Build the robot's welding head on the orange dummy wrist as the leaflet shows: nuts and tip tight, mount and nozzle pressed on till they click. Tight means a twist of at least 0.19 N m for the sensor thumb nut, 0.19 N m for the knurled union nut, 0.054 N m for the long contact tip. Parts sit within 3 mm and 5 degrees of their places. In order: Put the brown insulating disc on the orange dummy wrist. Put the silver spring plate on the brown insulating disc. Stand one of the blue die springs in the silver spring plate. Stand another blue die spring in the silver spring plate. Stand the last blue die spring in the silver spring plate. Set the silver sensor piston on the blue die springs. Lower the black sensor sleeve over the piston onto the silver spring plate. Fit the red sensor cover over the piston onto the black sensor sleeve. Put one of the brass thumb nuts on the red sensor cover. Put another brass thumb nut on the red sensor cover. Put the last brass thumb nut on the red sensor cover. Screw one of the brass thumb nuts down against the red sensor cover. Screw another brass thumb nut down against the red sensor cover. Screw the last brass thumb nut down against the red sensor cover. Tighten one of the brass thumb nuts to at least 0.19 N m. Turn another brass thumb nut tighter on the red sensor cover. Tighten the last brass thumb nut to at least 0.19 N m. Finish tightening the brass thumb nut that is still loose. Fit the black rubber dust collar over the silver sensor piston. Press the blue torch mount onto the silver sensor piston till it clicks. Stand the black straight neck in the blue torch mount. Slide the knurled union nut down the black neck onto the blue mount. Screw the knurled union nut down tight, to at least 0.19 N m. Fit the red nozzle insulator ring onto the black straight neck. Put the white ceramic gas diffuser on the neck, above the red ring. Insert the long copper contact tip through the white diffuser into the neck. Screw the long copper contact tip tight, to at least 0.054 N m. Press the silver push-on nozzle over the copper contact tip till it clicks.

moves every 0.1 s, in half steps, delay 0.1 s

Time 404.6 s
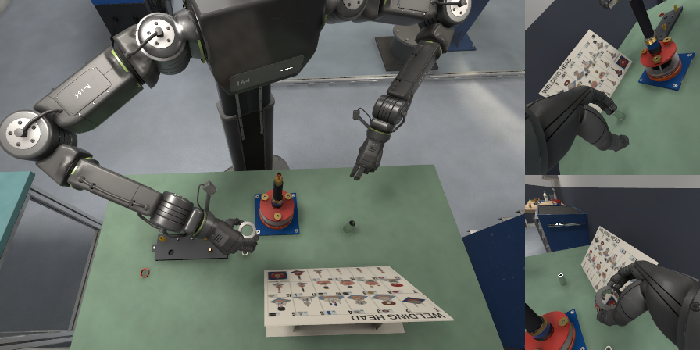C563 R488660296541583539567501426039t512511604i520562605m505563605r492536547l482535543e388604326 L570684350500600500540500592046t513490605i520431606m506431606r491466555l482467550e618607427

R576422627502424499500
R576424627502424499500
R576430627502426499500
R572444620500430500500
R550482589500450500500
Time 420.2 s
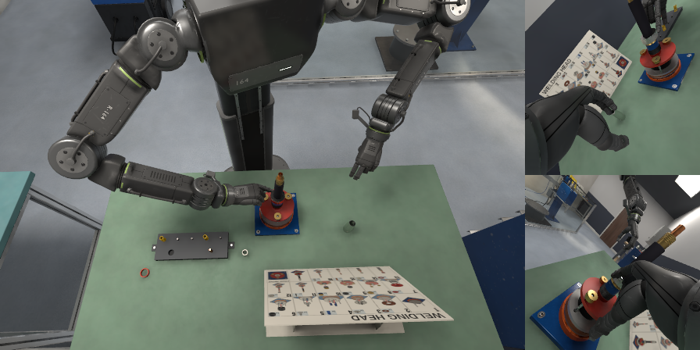C563 R492695331534594507592466519061t512490603i522590604m505536563r492534555l482533550e394624329 L570683350500600500540500592046t513490605i520431606m506431606r491466555l482467550e618607427

R450500488i491498501
R445498436i493497501
R490498403i495497501e509508495
R541498401e544522465
R565498444i499499500
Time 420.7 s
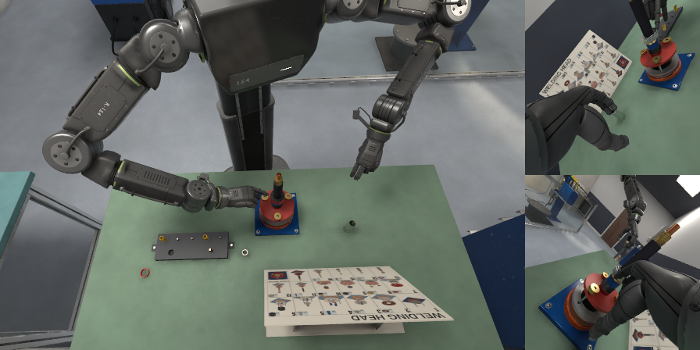C563 R487695327533594507592466520061t512489603i514590604m505536563r492534555l482533550e391623331 L570683350500600500540500592046t513490605i520431606m506431606r491466555l482467550e618607427

R556498494
R521496524
R486496533
R469498535i501501500
R469500540
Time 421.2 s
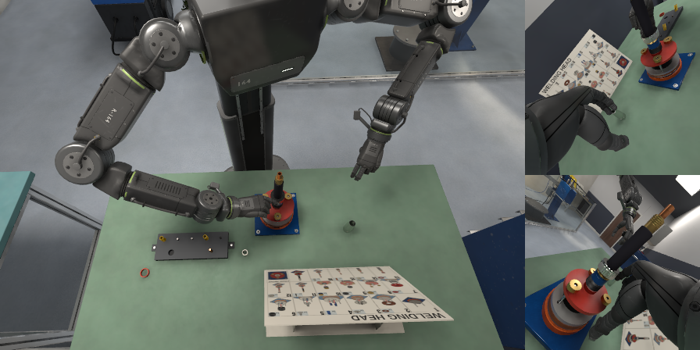C563 R495695322533594507592466519060t512489603i510588604m505536563r492534555l482533550e397625327 L571684350500600500540500592046t513490605i520431606m506431606r491466555l482467550e618607427

R481500548i505502500
R496500556
R514502556i506506499
R526502549i506509498
R511502543i505513496
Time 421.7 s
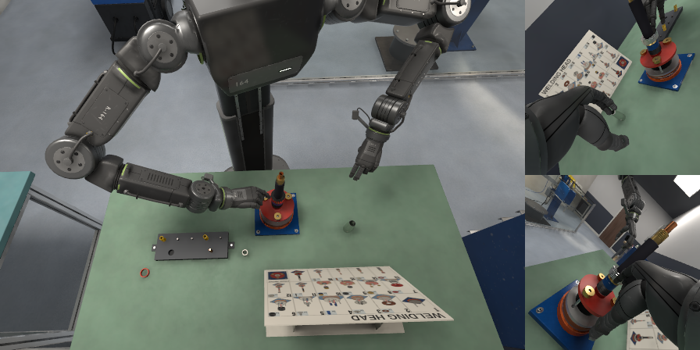C563 R490695329534594507592465518056t512490603i511580606m505536563r492534555l482533550e393623329 L570683350500600500540500592046t513490605i520431606m506431606r491466555l482467550e618607427

R485502534i503514495
R454502487i500508497
R445500436i497502499
R487498403i496499500
R541496401e544520465
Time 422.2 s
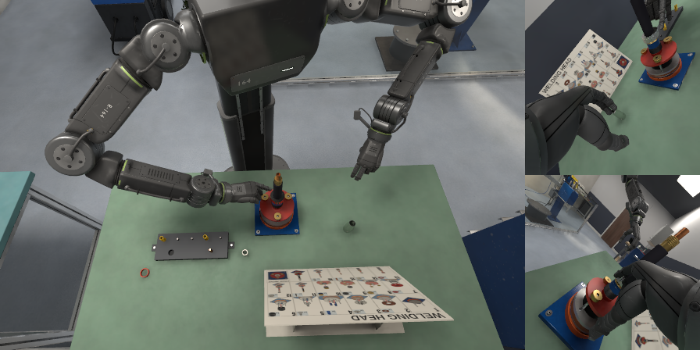C563 R488695331533594507592466520062t513490603i515592603m505536563r492534555l482533550e391622331 L571684350500600500540500592046t513490605i520431606m506431606r491466555l482467550e618607427

R565496444i499498501
R557496496
R521498524
R486498533
R469498535
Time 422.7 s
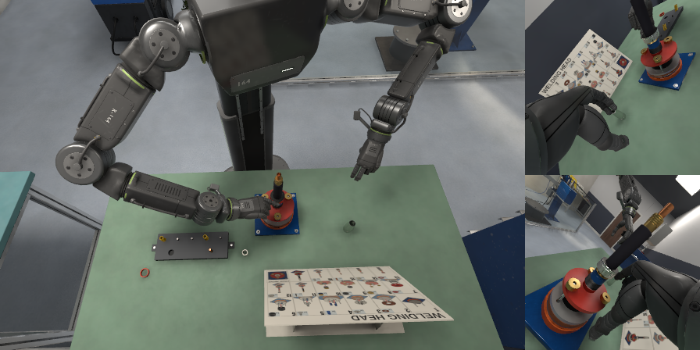C563 R495695321533594507592466519060t512489603i512588604m505536563r492534555l482533550e397625326 L571684350500600500540500592046t513490605i520431606m506431606r491466555l482467550e618607427

R469498540
R481500548i505502500
R496500556
R514502556i506506499
R526502549i506510498
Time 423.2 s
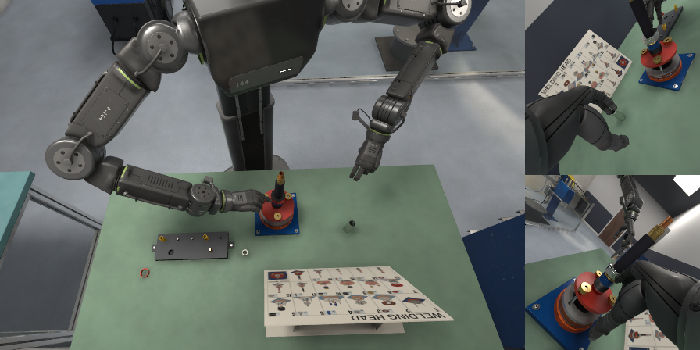C563 R490695327534594506592465518057t512490603i509582606m505536563r492534555l482533550e393623329 L570683350500600500540500592046t513490605i520431606m506431606r491466555l482467550e618607427

R511502543i506514496
R485502534i503515495
R454500487i500508497
R439500442i497499500
R449498435i496497501
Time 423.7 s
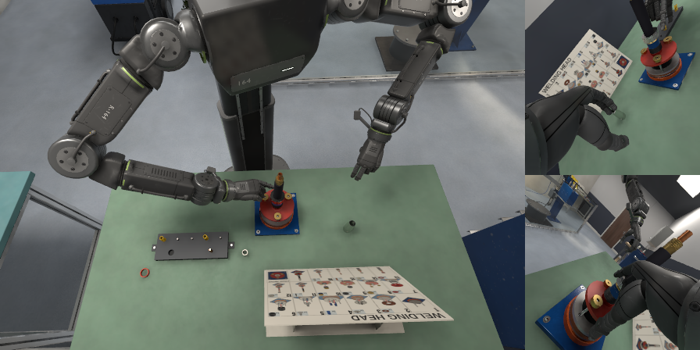C563 R490695334533594507592466519062t513490603i517593603m505536563r492534555l482533550e392623330 L571684350500600500540500592046t513490605i520431606m506431606r491466555l482467550e618607427

R471496454
Ri499498501
hold
hold
hold
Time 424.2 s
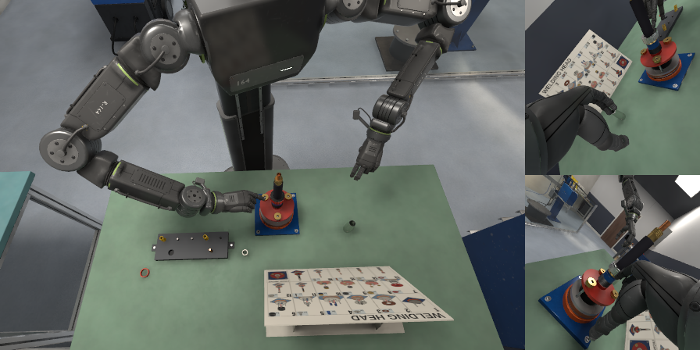C563 R484695325534594507592466520061t512489603i513589604m505536563r492534555l482533550e389622333 L571684350500600500540500592046t513490605i520431606m506431606r491466555l482467550e618607427

hold
hold
R498502501
R497502503
hold
